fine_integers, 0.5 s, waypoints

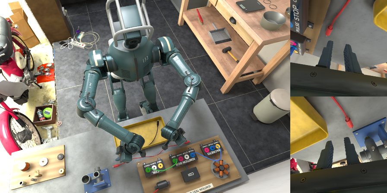R 560 -222 55, -4 -53 -84, 97 -22 9, 24. L 554 160 50, -5 53 -85, -97 -24 -9, 24. Base. Camera 806 -147 1050, -49 15 -86, 28 96 1
56033,-22229,5493,21092,16459,-5241,2401,55382,16032,4992,-21331,16282,5246,2400,0,0,0

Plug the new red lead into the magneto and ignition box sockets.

58518,-22718,4561,18326,18315,-6228,2401,57921,17701,4097,-18506,18259,6200,2400,-11,-5,0
